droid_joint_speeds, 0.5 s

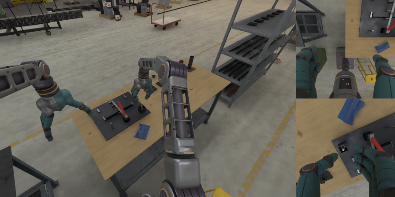R joints 28 47 2 63 -16 62 -88, 769 -580 1124, 3 9 -100, 38 92 9, 56, tips 0 -44 232, 37 40 235, 0 41 235, -37 41 235. L joints -29 36 -10 85 -14 67 117, 696 -4 1336, 0 0 -100, 0 -100 0, 202, tips 0 120 232, 37 -117 234, 0 -117 234, -37 -117 234. Torso joints 285. Camera 42 -56 1991, 55 -45 -70, -63 -77 0

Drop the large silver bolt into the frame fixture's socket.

done
